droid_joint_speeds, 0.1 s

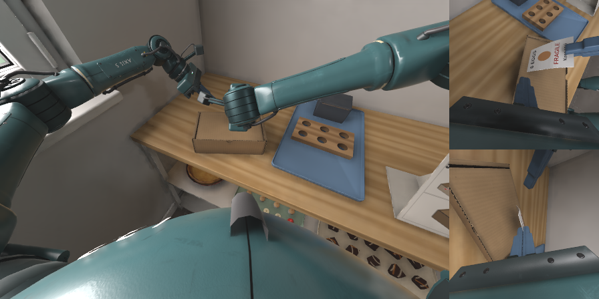R joints 107 12 -114 108 -134 73 17, 528 12 1001, 79 5 -62, 62 3 79, 0. L joints 83 33 -81 65 -63 66 -61, 604 105 982, 9 -66 -74, -100 -9 -4, 0. Torso joints 387. Base. Head 6 50. Camera 106 8 1310, 64 7 -77, 10 -99 0

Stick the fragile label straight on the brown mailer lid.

[-0.14, -0.04, -0.08, 0.04, -0.18, 0.04, 0.14, 1.00, -0.03, -0.29, -0.02, -0.09, -0.02, -0.01, 0.02, 1.00, 0.000, 0.000, 0.000, 0.00, 0.00, 0.00]
